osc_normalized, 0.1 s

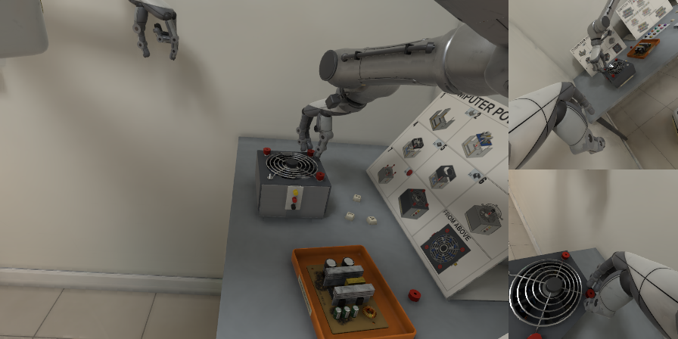R 621 -140 110, 2 3 -100, 36 93 3, 22, tips 15 32 135, 25 70 136, 7 70 135, -11 44 69. L 497 255 272, 0 0 -100, -56 83 0, 31, tips 13 -18 134, 16 -84 136, 7 -47 80, -11 -43 71. Base. Camera -1 -447 438, 69 52 -50, 63 -77 7

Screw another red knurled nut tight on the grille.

[0.000, 0.000, 0.000, 0.000, -0.006, 0.279, 0.56, 0.000, 0.000, 0.000, 0.000, 0.000, 0.000, 0.000, 0.000, 0.000, 0.000, 0.000, 0.000, 0.000, 0.000, 0.000, 0.000, 0.000, 0.000, 0.39, 0.000, 0.000, 0.000, 0.000, 0.000, 0.000, 0.000, 0.000, 0.000, 0.000, 0.000, 0.000, 0.000, 0.000, 0.000]
